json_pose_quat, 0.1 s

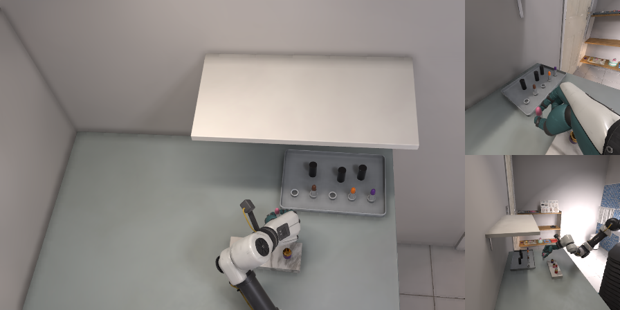R 523 -485 119, 64 -12 -76, -20 -98 -1, 3, tips 15 33 124, 16 58 126, 6 45 62, -10 43 56, -22 42 51. Base. Camera -42 -217 1438, 51 -15 -85, -43 -90 -10
{"arm": {"position": [0.523, -0.485, 0.119], "rotation": [0.030, 0.934, -0.094, 0.344], "gripper": 0.003, "thumb": [0.015, 0.033, 0.124], "index": [0.016, 0.058, 0.126], "middle": [0.006, 0.045, 0.062], "ring": [-0.010, 0.043, 0.056], "little": [-0.022, 0.042, 0.051]}, "base": [0.000, 0.000, 0.000]}

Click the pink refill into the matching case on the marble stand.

{"arm": {"position": [0.491, -0.443, 0.118], "rotation": [-0.001, 0.937, -0.022, 0.348], "gripper": 0.000, "thumb": [0.017, 0.046, 0.120], "index": [0.018, 0.046, 0.122]}}
